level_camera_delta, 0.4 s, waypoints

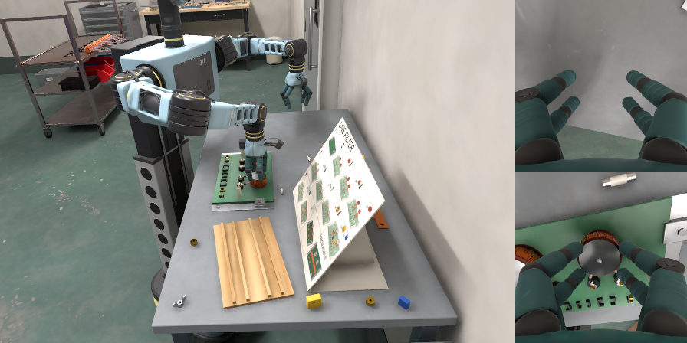R -39 655 1049, 0 100 0, -19 0 -98, 39, tips 19 -27 131, 19 28 131, -19 28 131, -19 -28 131. L 128 564 1440, 0 100 0, -95 0 -31, 56, tips 18 36 131, 19 -36 131, -19 -36 131, -19 35 131. Base. Camera 713, -3 53 85, 100 6 0

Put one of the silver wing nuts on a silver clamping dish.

R465473408500548500481t500509500i500489500m500490500r500509500 L500500500500500500501t500500500i500499500m500500500r500500500 B500500500
